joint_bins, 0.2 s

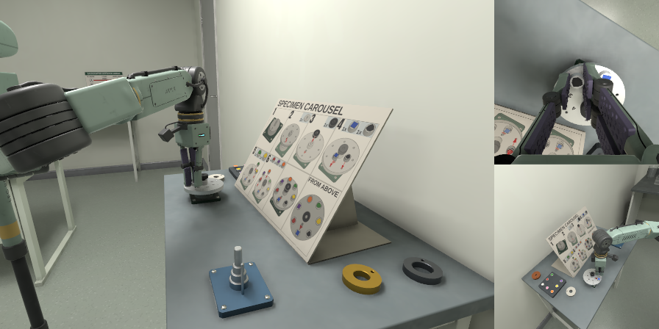R joints 67 103 -73 120 110 -98 30, 615 -27 70, 0 0 -100, -45 89 0, 16. Torso joints 568. Base. Camera 548 -728 308, 28 92 -28, 96 -29 -1

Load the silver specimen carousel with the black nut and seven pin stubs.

128 127 127 129 126 129 128 21 128 128 128 128
